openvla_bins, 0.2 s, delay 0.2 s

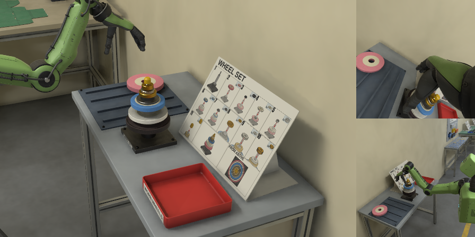R -184 -238 1704, 4 88 48, 95 -18 25, 96, tips 15 -12 123, 21 106 124, 4 106 125, -13 107 122. Base. Camera 930, 2 -86 -50

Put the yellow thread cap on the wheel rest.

150 139 99 131 144 143 255 128 128 128 128 128 128 128 128 128 128 128 128 128 128 128
